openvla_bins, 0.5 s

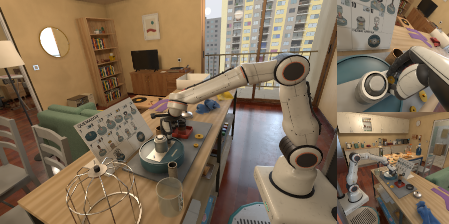R -5 147 942, 4 92 39, -27 -37 89, 21, tips 20 44 176, 34 84 179, 9 87 178, -14 61 79, -31 59 72. Camera 1426, -8 -91 -40

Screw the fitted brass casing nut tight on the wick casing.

128 109 120 128 127 127 80 129 122 129 127 141 128 128 137 127 128 126 134 127 126 132
